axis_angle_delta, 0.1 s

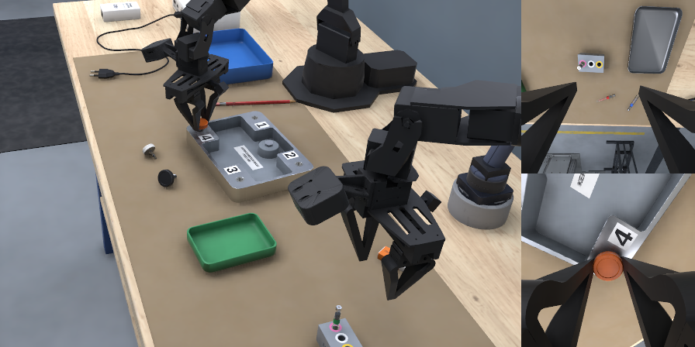R 403 -328 901, -1 0 -100, 76 65 0, 29. L 354 245 1031, 4 3 -100, -1 100 3, 66. Camera 686 709 1552, -30 -76 -58, -94 33 5

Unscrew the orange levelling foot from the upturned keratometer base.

right position: 0.0 0.0 0.0; rotation: 0.01 -0.01 1.00 25.5; gripper: 1.9
left position: 0.0 0.0 0.0
